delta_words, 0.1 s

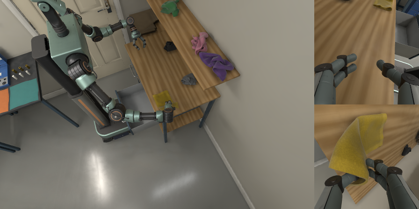R 18 1235 598, 7 73 68, -27 -64 72, 2, tips 0 -13 147, 12 6 148, -12 6 147. L -224 1239 1196, 35 68 -64, -81 -12 -57, 40, tips 0 29 145, 12 -28 146, -12 -28 146. Base. Camera 2148, -6 90 44, 100 6 0

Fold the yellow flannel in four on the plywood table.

R near 3 tipaway 0 close 2t500527485i500479489m500482491 L left 1 open 1t500500500i500500500m500500500 B500502500
